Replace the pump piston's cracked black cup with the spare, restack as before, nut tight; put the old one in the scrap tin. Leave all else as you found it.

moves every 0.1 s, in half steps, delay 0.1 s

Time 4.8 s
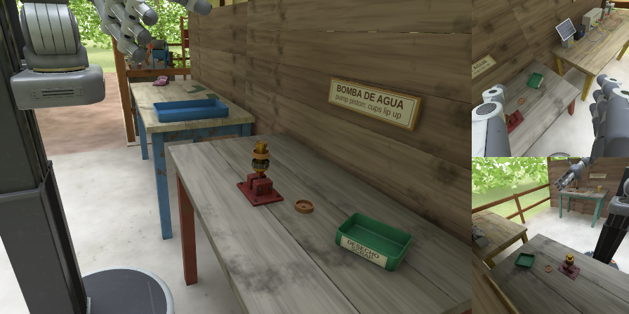C523 R476493377581555481463524410152t500408676i530590678m500590678r470590678e378402462

hold
R500504500
R500512500e500512500
R500522500e499526502
R500532500e499536502
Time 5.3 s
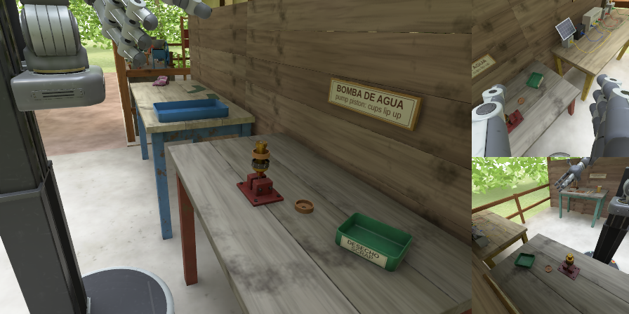C523 R476495377581556481463524410152t500408676i530590678m500590678r470590678e378403462

R500542500e501540498
R500554500e504542493
R500552500e503542495
R500542500e500542500
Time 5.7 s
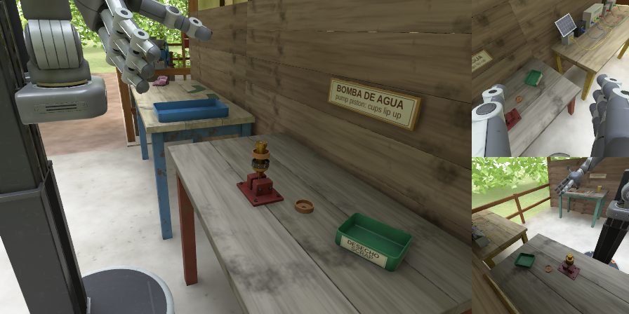C523 R476506377581555481463524410152t500408676i530590678m500590678r470590678e379411461

R499538502e499542502
R500540500e500540500
R500542500e501540498
R500538500e499540502
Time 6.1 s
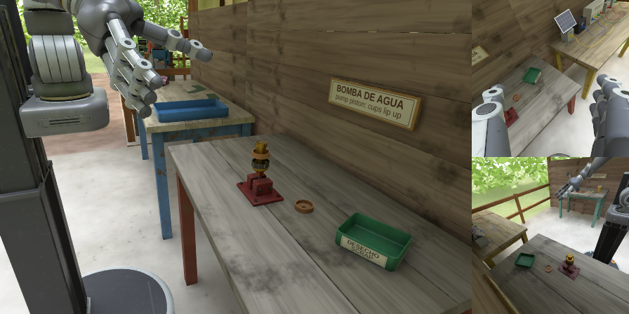C523 R476515377581555481463524410152t500408676i530590678m500590678r470590678e379420461

R500538500e499540502
R500538500e500540500
R500540500e500540500
R500538500e499540502
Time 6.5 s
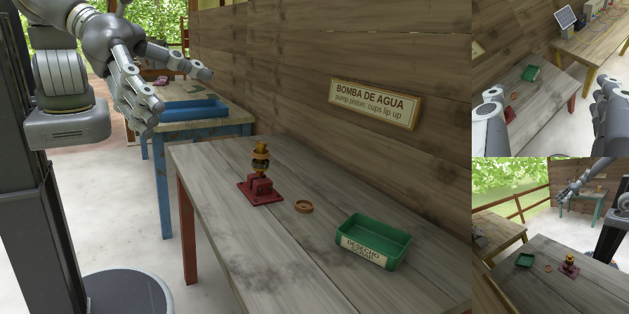C523 R476524377581555481463524410152t500408676i530590678m500590678r470590678e379429461

R500538500e499540502
R500540500e500540500
R500540500e500540500
R500538500e499540502
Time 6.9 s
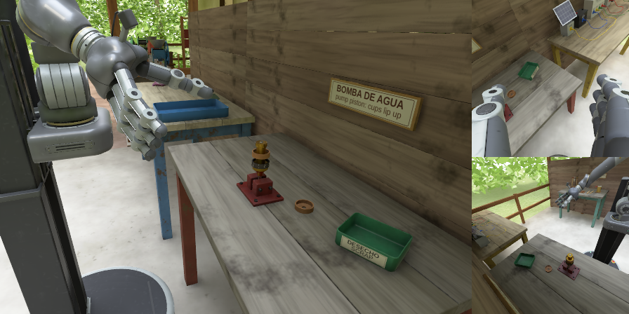C523 R476533377581555481463524410152t500408676i530590678m500590678r470590678e379438461

R500530500e497540505
R500518500e496532507
R500508500
hold
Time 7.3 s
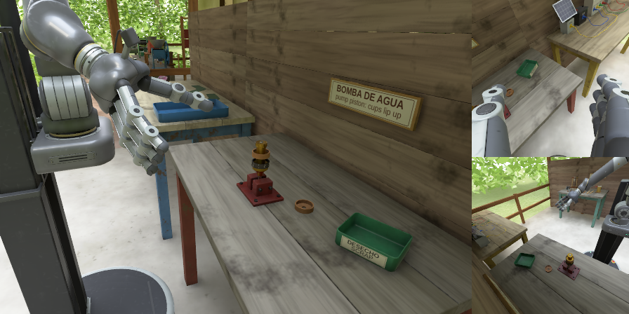C523 R476538377581555481463524410152t500408676i530590678m500590678r470590678e378446462

hold
hold
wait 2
Ri500506497r500506497
Ri500517492r500517492
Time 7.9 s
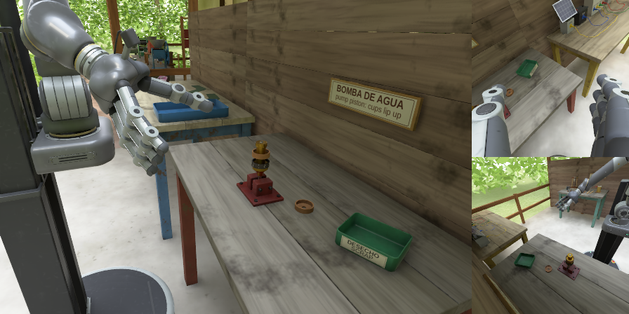C523 R476538377581555481463524410152t500408676i530590678m500590678r470590678e378447462

Ri500522488r500522488
Ri500522487r500522487
Ri500517488r500517488
Ri500512490r500512490
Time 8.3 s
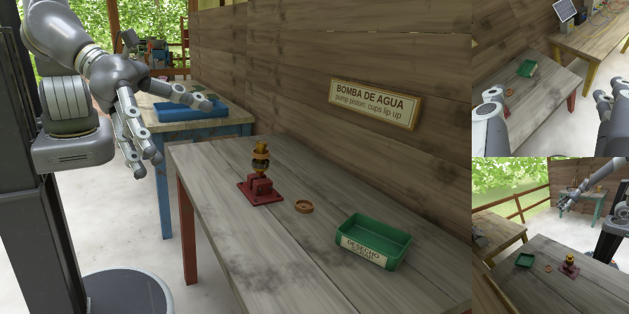C523 R476538377581555481463524410152t500407676i530612667m500590678r470612667e378447462

hold
Ri500505496r500505496
R502500504502502501500t500504500m500496500
R513502524516508505500t500512500m500488500
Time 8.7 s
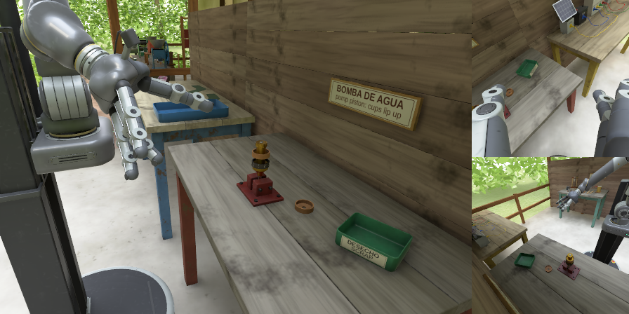C523 R476538377581556481462524411152t500408676i530621661m500590678r470621661e378447462

R525504548529514506500t500511500m500489500
R529506555534518509500t500510499m500490499
R530506558536520510500t500508499m500490499
R530506558536522510500t500507500m500489500e504502521
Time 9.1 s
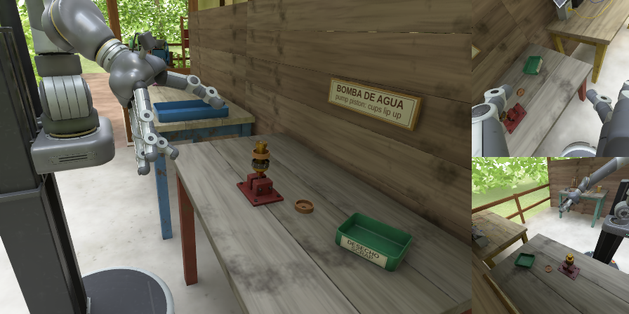C523 R481539387576564485451540422131t500421676i530623659m500575678r470623659e377447465

R530506558535524512500t500507500m500488500
R531506557532524513500t500507500m500488500
R529506555532524513500t500507500m500488500
R529508555532526513500t500508499m500488500
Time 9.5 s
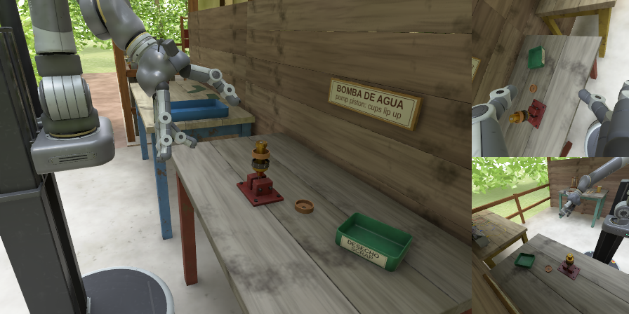C523 R488541400567573489435552445108t500429676i530623659m500561678r470623659e378447469

R532508559531528514500t500508499m500488500
R532508559531530514500t500509500m500495500
R531508561528530515500t500509500m500495500
R532508559526532516500t500510500m500496500
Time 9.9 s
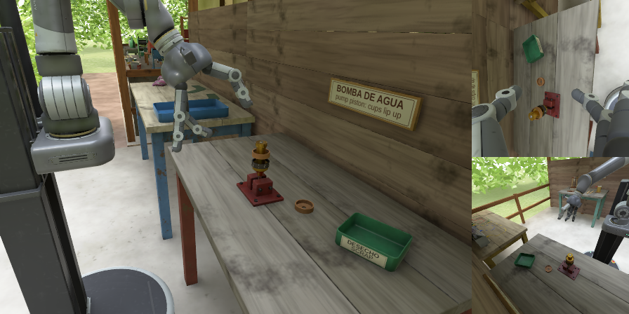C523 R495543413557582494420554474088t500438676i530623659m500549678r470623659e381447470

R533510560526534516500t500510500
R533512560526534516500t500510500
R532512559525534517500t500501500i500501499m500494500r500501499
R529510555521532515500t500508499i500499501m500483497r500499501
